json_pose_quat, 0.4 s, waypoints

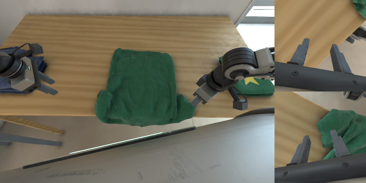R 240 -293 73, 0 0 -100, -43 90 0, 43. L 396 263 112, 6 -21 -98, -95 -32 1, 46. Base. Head -12 62. Camera 103 -13 502, 46 -10 -88, -21 -98 0
{"right": {"position": [0.240, -0.293, 0.073], "rotation": [0.001, 0.222, -0.975, -0.001], "gripper": 0.043}, "left": {"position": [0.396, 0.263, 0.112], "rotation": [0.068, 0.807, -0.581, 0.084], "gripper": 0.046}, "base": [0.000, 0.000, 0.000], "head": [-0.208, 1.081]}

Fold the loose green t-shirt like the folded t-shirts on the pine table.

{"right": {"position": [0.240, -0.291, 0.015], "rotation": [0.001, 0.234, -0.972, -0.001]}, "left": {"position": [0.396, 0.261, 0.112], "rotation": [0.081, 0.772, -0.622, 0.102]}}
